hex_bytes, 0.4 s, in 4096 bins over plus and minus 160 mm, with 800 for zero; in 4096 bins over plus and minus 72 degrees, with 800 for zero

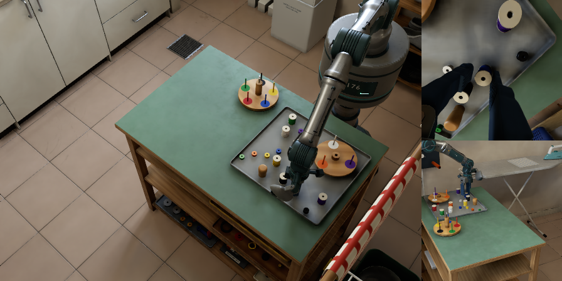R 251 1472 810, 0 100 1, -31 1 -95, 37. Base. Camera 2331, -3 81 58, 100 4 0

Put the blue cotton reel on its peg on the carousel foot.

7FF80080D803802800BDF800800800
